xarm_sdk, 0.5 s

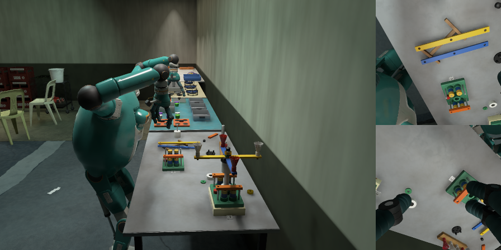R 313 -351 1137, -1 21 -98, -70 69 15, 59, tips 0 -39 145, 12 38 147, -12 38 146. L 316 347 1133, 1 -20 -98, 97 -25 6, 126, tips 0 75 145, 12 -74 147, -12 -74 147. Base. Camera 447 -1603 1506, -2 96 -29, 100 2 1
right.set_servo_cartesian([313.3, -350.9, 1136.9, 171.2, 8.1, -135.8])
right.set_gripper_position(400)
right.move_thumb(0.0, -38.6, 145.3)
right.move_index(11.5, 38.0, 146.8)
right.move_middle(-11.5, 37.8, 146.3)
left.set_servo_cartesian([316.3, 346.8, 1132.8, 176.7, 11.0, 74.7])
left.set_gripper_position(850)
left.move_thumb(0.0, 75.1, 145.4)
left.move_index(11.5, -74.1, 146.5)
left.move_middle(-11.5, -74.1, 146.5)
base.move(0.0, 0.0, 0.0)

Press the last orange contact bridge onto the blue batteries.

right.set_servo_cartesian([312.9, -350.7, 1137.0, 171.2, 8.1, -135.7])
right.set_gripper_position(402)
right.move_thumb(0.0, -38.7, 145.1)
right.move_index(11.5, 38.9, 146.8)
right.move_middle(-11.5, 38.2, 146.3)
left.set_servo_cartesian([315.8, 347.0, 1132.9, 176.5, 11.0, 74.7])
base.move(11.7, -4.1, -6.3)
